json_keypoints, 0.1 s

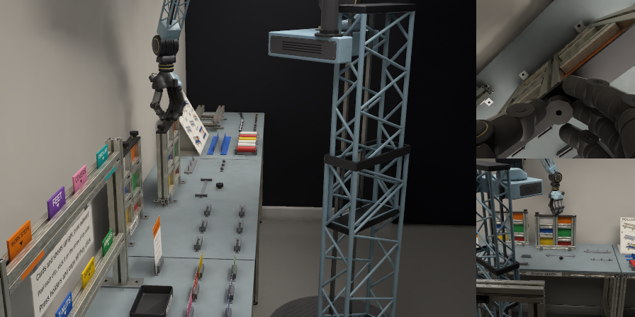R 652 308 1107, 0 0 -100, 0 -100 0, 25, tips 0 -22 175, 30 16 177, 0 27 179, -30 16 176. Base. Camera -1246 1717 1621, 70 -66 -28, -69 -73 1
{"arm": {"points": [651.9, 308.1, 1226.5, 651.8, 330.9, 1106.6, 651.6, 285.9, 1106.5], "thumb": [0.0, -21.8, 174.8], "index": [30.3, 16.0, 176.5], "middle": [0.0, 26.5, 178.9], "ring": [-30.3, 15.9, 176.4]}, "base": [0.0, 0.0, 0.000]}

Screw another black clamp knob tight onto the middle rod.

{"arm": {"points": [652.7, 308.9, 1226.3, 658.1, 322.5, 1106.2, 645.4, 294.7, 1106.4], "thumb": [0.0, -15.7, 173.0], "index": [30.3, 16.3, 177.1], "middle": [0.0, 16.2, 175.8], "ring": [-30.3, 16.2, 176.9]}}
